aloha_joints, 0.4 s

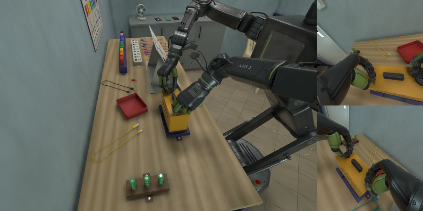R joints 110 40 -119 103 93 -32 43, 511 -70 139, -15 28 -95, 90 44 -1, 19, tips 15 30 124, 24 63 125, 6 64 124, -10 41 61, -22 40 55. L joints 107 28 -112 114 57 -76 129, 510 69 140, 15 -26 -95, -87 -50 0, 19, tips 14 -29 124, 24 -63 125, 6 -63 125, -10 -41 57, -21 -41 52. Torso joints 376. Base. Camera 671 503 566, -13 -73 -67, -98 18 0
[1.869, 0.495, -1.953, 1.985, 0.988, -1.320, 2.255, 0.20, 0.014, -0.029, 0.124, 0.024, -0.063, 0.125, 0.006, -0.063, 0.125, -0.010, -0.041, 0.057, -0.021, -0.041, 0.052, 1.919, 0.691, -2.082, 1.793, 1.620, -0.552, 0.755, 0.19, 0.015, 0.030, 0.124, 0.024, 0.063, 0.125, 0.006, 0.064, 0.124, -0.010, 0.041, 0.061, -0.022, 0.040, 0.055, 0.376, 0.000, 0.000, 0.000]

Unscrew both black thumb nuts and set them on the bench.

[1.812, 0.230, -1.886, 1.735, 1.243, -1.752, 2.779, 0.04, 0.017, -0.043, 0.120, 0.023, -0.057, 0.124, 0.006, -0.057, 0.122, -0.010, -0.043, 0.056, -0.021, -0.041, 0.051, 1.781, 0.712, -1.914, 1.663, 1.938, -0.659, 0.169, 0.04, 0.017, 0.051, 0.117, 0.022, 0.053, 0.121, 0.006, 0.056, 0.122, -0.010, 0.042, 0.058, -0.022, 0.041, 0.053, 0.375, 0.000, 0.000, 0.000]
